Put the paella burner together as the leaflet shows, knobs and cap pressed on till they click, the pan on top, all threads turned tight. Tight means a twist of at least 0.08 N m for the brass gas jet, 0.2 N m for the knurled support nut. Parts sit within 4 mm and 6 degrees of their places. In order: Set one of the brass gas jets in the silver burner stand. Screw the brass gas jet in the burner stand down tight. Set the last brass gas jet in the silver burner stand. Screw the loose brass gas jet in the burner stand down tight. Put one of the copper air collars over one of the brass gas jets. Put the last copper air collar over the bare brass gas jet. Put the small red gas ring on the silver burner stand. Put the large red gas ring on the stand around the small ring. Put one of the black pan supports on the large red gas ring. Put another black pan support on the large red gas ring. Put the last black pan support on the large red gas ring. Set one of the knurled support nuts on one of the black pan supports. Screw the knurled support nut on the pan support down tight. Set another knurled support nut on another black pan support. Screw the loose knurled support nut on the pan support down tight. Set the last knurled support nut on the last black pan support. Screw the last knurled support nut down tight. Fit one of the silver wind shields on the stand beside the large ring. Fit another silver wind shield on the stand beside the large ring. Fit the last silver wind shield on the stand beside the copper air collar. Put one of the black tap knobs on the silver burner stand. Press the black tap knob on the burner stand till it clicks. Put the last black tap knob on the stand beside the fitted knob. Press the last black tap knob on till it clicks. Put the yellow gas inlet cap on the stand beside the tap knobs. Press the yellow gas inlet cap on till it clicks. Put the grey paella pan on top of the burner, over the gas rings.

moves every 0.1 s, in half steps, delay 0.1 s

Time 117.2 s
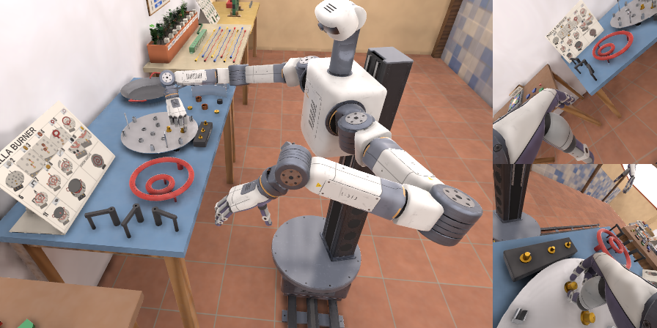C539 R424690558500600500542500409007t506533624i524563625m507545569r490542562l479541556e489643594 L498647383500600500598500481096t515512623i521394624m504394625r487393622l472396602e600617360

Rt498508499i502493499
Rt506510499i497490498
Rt509511498i495489497
Rt510508499i496493498
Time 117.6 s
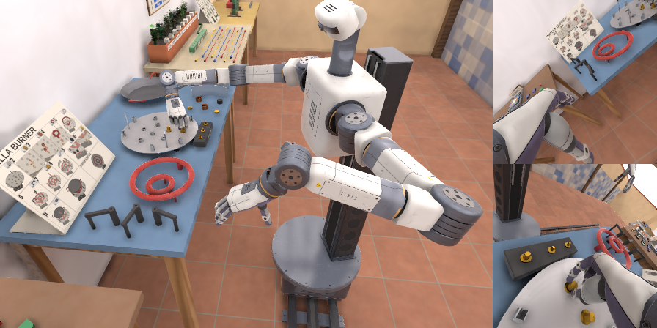C539 R424690558500600500542500409000t505539624i525555625m507545569r490542562l479541556e489643594 L498647383500600500598500481096t515512623i521394624m504394625r487393622l472396602e600617360

Ri497495498
hold
hold
Rt509508498i497494497
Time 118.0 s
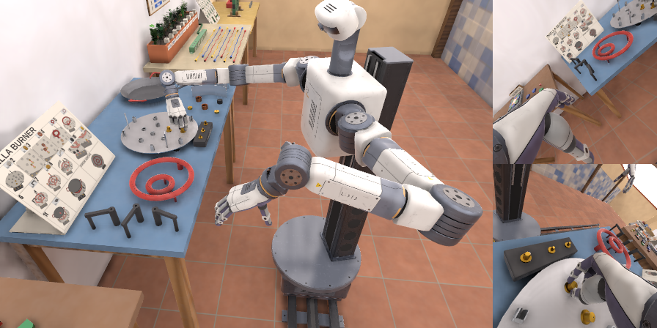C539 R424690558500600500542500409000t506538625i523556625m507545569r490542562l479541556e489643594 L498647383500600500598500481096t515512623i521394624m504394625r487393622l472396602e600617360

hold
Rt509509497
Rt509509497
hold
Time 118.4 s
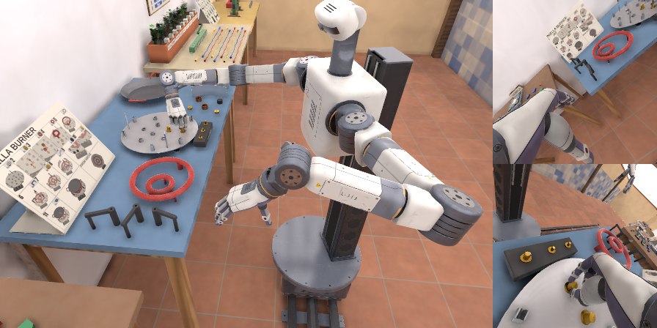C539 R424690558500600500542500409000t508536624i522558625m507545569r490542562l479541556e489643594 L498647383500600500598500481096t515512623i521394624m504394625r487393622l472396602e600617360

Rt501500500i500502500
Rt499498500i502505500
Rt498497500
Rt497499500i503503500
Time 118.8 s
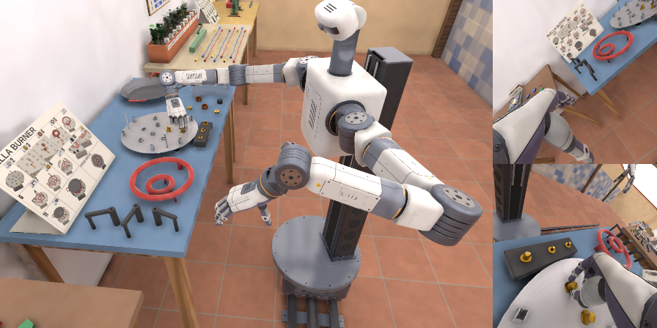C539 R424690558500600500542500409005t507533624i523562625m507545569r490542562l479541556e489643594 L498647383500600500598500481096t515512623i521394624m504394625r487393622l472396602e600617360

Rt496501500i503500500
Rt495503500i504498500
Rt497504500i504497500
Rt500505500i501495500
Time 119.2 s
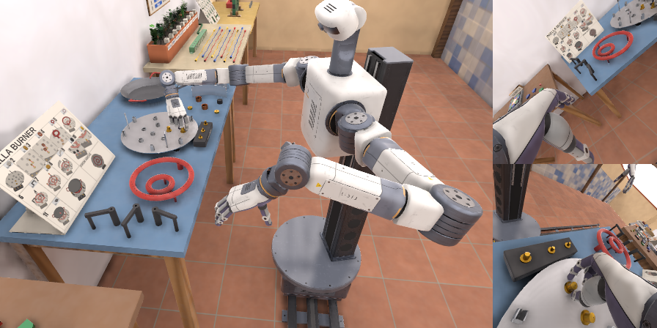C539 R424690558500600500542500409002t502536624i528561625m507545569r490542562l479541556e489643594 L498647383500600500598500481096t515512623i521394624m504394625r487393622l472396602e600617360

Rt505508499i497492499
Rt509510498i494489497
Rt511508499i495492498
Ri497495498
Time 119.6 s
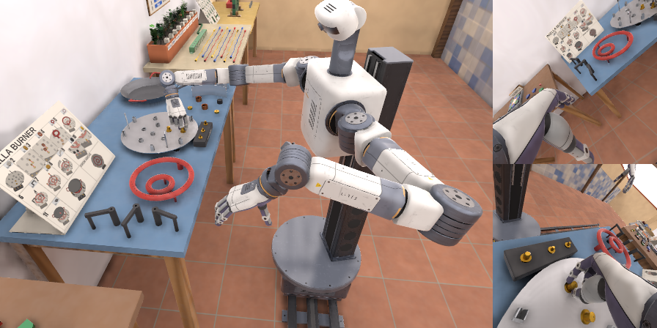C539 R424690558500600500542500409000t505539624i524555625m507545569r490542562l479541556e489643594 L498647383500600500598500481096t515512623i521394624m504394625r487393622l472396602e600617360

hold
hold
hold
hold
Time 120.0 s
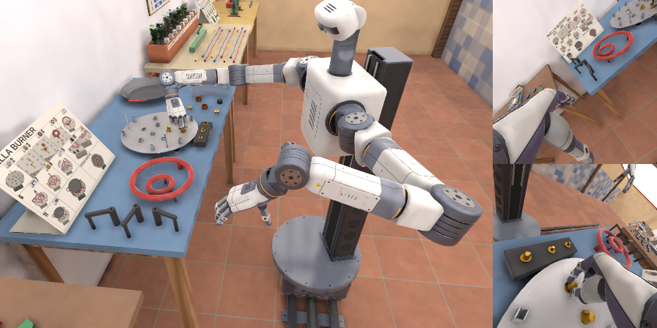C539 R424690558500600500542500409000t506538625i524556625m507545569r490542562l479541556e489643594 L498647383500600500598500481096t515512623i521394624m504394625r487393622l472396602e600617360

hold
Ri498494498
hold
Rt507511497i498492497
Rt504507498i500495498
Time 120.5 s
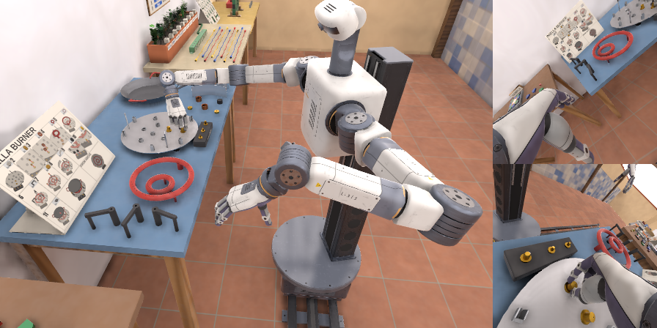C539 R424690558500600500542500409000t506538625i524556625m507545569r490542562l479541556e489643594 L498647383500600500598500481096t515512623i521394624m504394625r487393622l472396602e600617360

Rt499501499i503501499
Rt497498500i504504500
Rt498497500i501505501
Rt503496500i496506501
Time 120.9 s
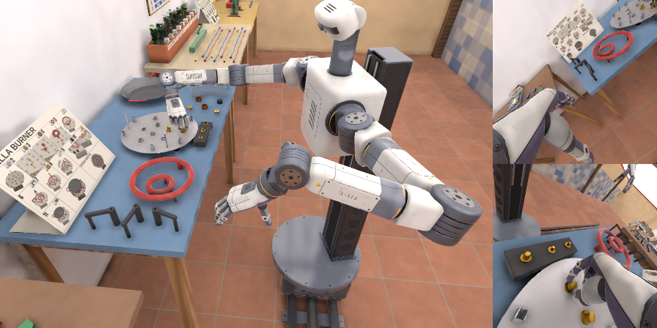C539 R424690558500600500542500409003t503535624i526560625m507545569r490542562l479541556e489643594 L498647383500600500598500481096t515512623i521394624m504394625r487393622l472396602e600617360

Rt509495500i492506500
Rt511496500i491504500
Rt499500500i501499500
Rt501499500i497499500m500499503r500500502l500499501
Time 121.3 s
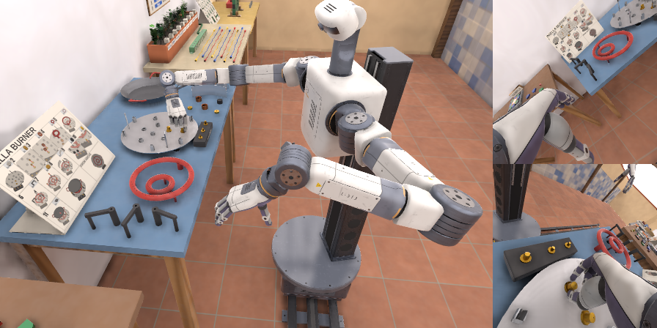C539 R424690558500600500542500409008t510532625i520564625m507545569r490542562l479541556e489643594 L498647383500600500598500481096t515512623i521394624m504394625r487393622l472396602e600617360

Rt503498500i497500500m500499504r500498504l500498503
Rm500499504
R498502499t503498500i497501500m500499503
Ri499500500
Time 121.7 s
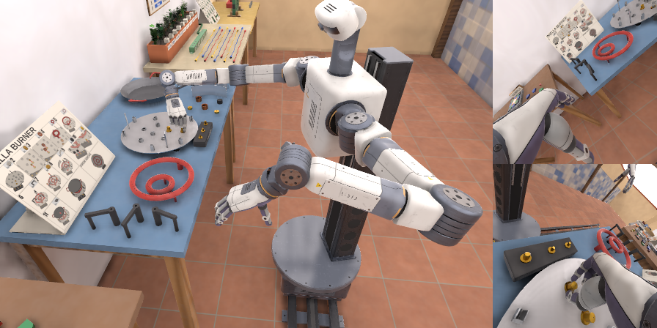C539 R424691558500600500542500409010t515530625i515565625m507543574r490540566l478539559e489643594 L498647383500600500598500481096t515512623i521394624m504394625r487393622l472396602e600617360

R497502498
R497502500
hold
hold
